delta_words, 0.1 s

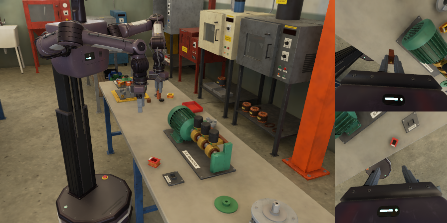R -121 537 1221, 0 100 0, -6 0 -100, 62. L -46 579 1565, 0 100 0, 85 0 -53, 15. Base. Camera 850, 0 42 91, 100 -1 0

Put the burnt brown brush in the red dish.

R right 1 down 1 near 1 tipaway 0 L right 1 near 1 tipaway 0 close 7 B487525472
